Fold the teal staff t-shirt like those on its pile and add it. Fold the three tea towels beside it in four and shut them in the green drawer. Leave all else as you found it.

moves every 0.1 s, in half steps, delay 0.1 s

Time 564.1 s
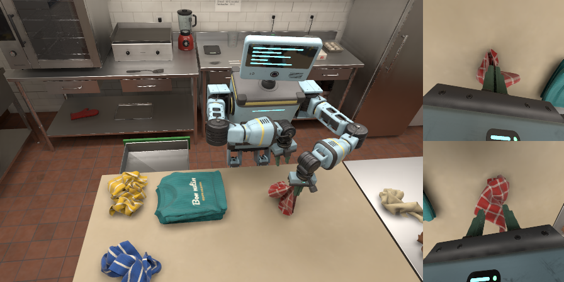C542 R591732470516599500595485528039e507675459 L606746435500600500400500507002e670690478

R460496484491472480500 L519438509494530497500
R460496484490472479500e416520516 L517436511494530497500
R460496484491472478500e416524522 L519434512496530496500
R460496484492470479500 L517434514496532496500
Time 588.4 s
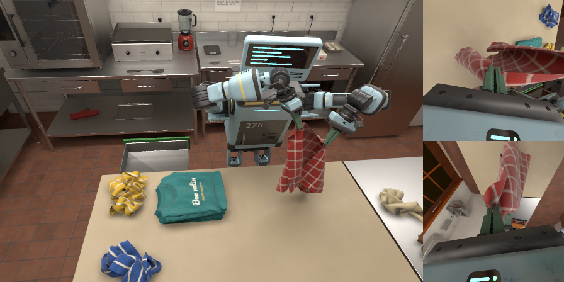C542 R589658449550583475490534593002e494643476 L627685455459589479409464523002e704664514

hold
hold
hold
hold
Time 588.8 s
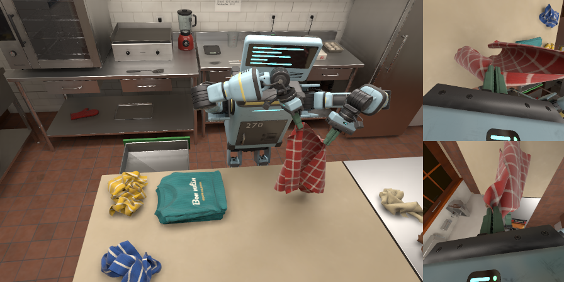C542 R589658449550583475490534593002e494643476 L627685455459589479409464523002e704664514

hold
hold
hold
hold
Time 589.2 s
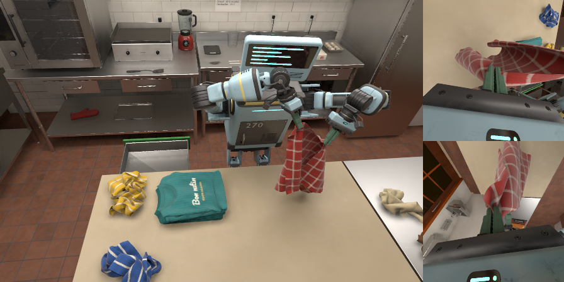C542 R589658449550583475490534593002e494643476 L627685455459589479409464523002e704664514

hold
hold
hold
hold
